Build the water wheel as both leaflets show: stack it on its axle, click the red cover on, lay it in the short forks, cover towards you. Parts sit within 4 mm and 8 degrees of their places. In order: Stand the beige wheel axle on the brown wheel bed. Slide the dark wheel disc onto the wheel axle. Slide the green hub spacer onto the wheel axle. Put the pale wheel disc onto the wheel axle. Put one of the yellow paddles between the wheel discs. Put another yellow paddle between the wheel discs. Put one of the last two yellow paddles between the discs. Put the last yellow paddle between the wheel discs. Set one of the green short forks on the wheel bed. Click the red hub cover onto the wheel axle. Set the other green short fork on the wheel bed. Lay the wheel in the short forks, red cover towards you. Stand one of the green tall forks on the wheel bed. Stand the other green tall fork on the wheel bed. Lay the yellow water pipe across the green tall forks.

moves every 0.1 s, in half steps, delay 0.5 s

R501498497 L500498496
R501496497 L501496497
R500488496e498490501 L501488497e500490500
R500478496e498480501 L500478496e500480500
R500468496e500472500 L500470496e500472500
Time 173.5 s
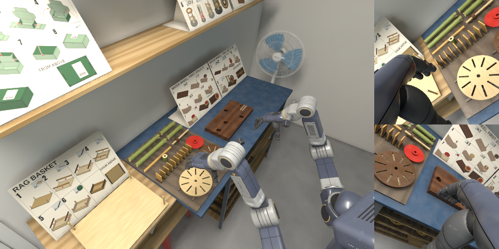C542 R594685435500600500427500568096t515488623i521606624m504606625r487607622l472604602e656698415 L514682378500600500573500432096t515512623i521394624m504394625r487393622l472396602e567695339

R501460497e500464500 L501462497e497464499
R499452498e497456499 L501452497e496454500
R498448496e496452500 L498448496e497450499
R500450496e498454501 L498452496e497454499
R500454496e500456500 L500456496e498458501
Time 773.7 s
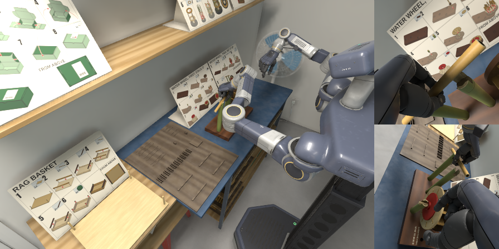C542 R619667543500600500420500440022t515521624i515573626m506543574r490540566l479539559e691635510 L553686507500600499580500440000t515458623i517447625m507455565r490458557l478459552e546646417

L501502497
hold
hold
L501498497
hold
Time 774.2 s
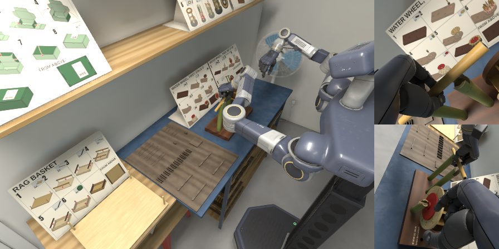C542 R619667543500600500420500440022t515521624i515573626m506543574r490540566l479539559e691636510 L554687507500600499580500440000t515458623i517447625m507455565r490458557l478459552e547646418

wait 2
L500502496
L501504497
L501506497
L503506496
L501506497
L501504497
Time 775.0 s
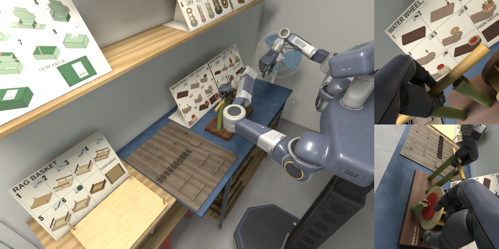C542 R619667543500600500420500440022t515521624i515573626m506543574r490540566l479539559e691636510 L554687507500600499580500440000t515458623i517447625m507455565r490458557l478459552e547647418

L501504497
L501504497
hold
L500502496
L500504496
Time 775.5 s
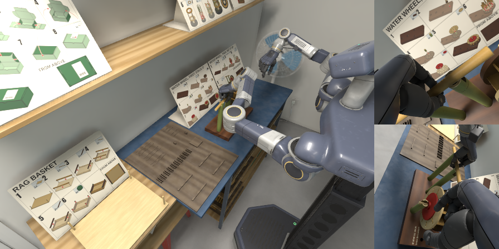C542 R619667543500600500420500440022t515521624i515573626m506543574r490540566l479539559e691636510 L554689508500600499580500440000t515458623i517447625m507455565r490458557l478459552e547648418

hold
hold
L501498497
hold
Lt500496499i500504499
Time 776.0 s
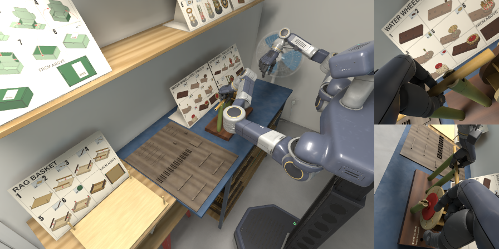C542 R619667543500600500420500440022t515521624i515573626m506543574r490540566l479539559e691636510 L554690508500600499580500440000t515458623i517447625m507455565r490458557l478459552e547649418

Lt500499500i500501500
Lt500501500i500499500
Lt500502500i500498500
Lt500503500i500497500
Lt500510500i499490500m500500502r500501502l500500502
Lt500516500i499484500m500499504r500501504
Lm500501506l501502504
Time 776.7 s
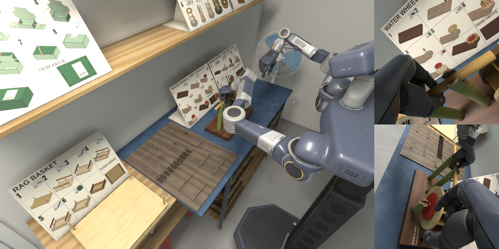C542 R619667543500600500420500440022t515521624i515573626m506543574r490540566l479539559e691636510 L554691508500600499580500440000t515459624i516447625m507455565r490458557l478459552e547649418

Lt500509500i499492500m499500504l500501503
Lr500500502l500500503
Lm500500502r500500502l500500502
Lm500500502r500500502
L500496496r500500502l500500501
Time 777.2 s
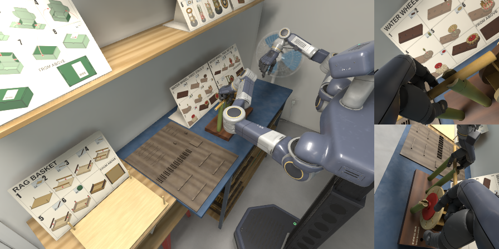C542 R619667543500600500420500440022t515521624i515573626m506543574r490540566l479539559e691636510 L554691508500600499580500440012t515472624i516434625m507455568r490459560l478459554e547649418

L500488496m500500502r500500502l500500501
L501478497e501484502
L501466497m500501501r500501501
L500456496m500501501r500501501l501501501
L502444490
L503436483
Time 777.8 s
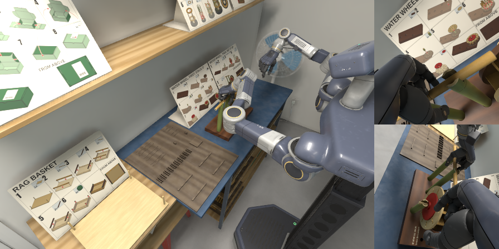C542 R619667543500600500420500440022t515521624i515573626m506543574r490540566l479539559e691636510 L554691508500600499580500440020t515478624i515429625m506455572r490459564l478460558e547649418

L505442455e477474475
L507456426e458482458
L507472408e453490452
L510482404e454498449
L510488413e464498457
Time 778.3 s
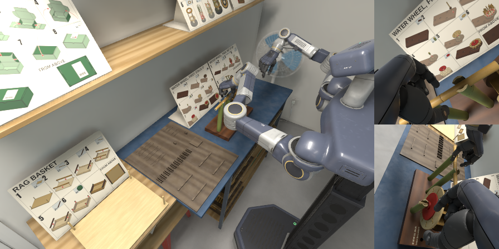C542 R619667543500600500420500440022t515521624i515573626m506543574r490540566l479539559e691635510 L555680507500600500580500440020t515478624i515429625m506457574r490460566l479461559e547643418

L509492425
L507494446
R501498497 L506496466
L503498483
hold
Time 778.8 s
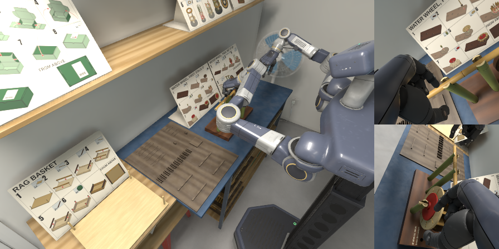C542 R619667542500600500420500440022t515521624i515573626m506543574r490540566l479539559e691635510 L557670489499600501580501440020t515478624i515429625m506457574r490460566l479461560e537639407

hold
hold
hold
L500498496
hold
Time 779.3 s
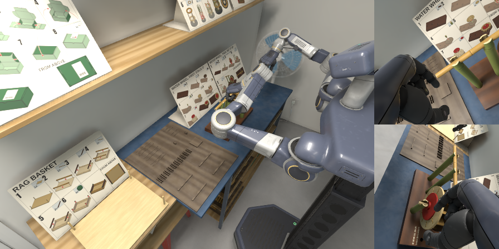C542 R619667543500600500420500440022t515521624i515573626m506543574r490540566l479539559e691635510 L558668476500600500580500440020t515478624i515429625m506457574r490460566l479461560e532639401

hold
hold
hold
hold
hold
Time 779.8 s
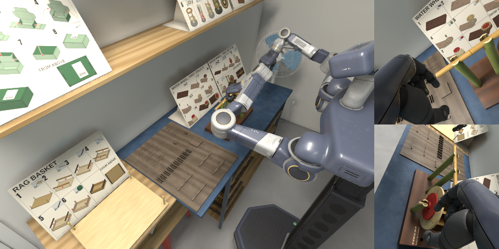C542 R619667543500600500420500440022t515521624i515573626m506543574r490540566l479539559e691635510 L558668476500600499580500440020t515478624i515429625m506457574r490460566l479461560e532639401

hold
hold
hold
hold
hold
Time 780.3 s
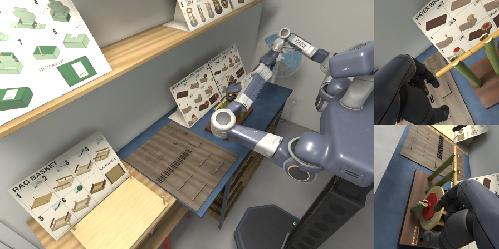C542 R619667543500600500420500440022t515521624i515573626m506543574r490540566l479539559e691635510 L558668476500600499580500440020t515478624i515429625m506457574r490460566l479461560e532639401

done
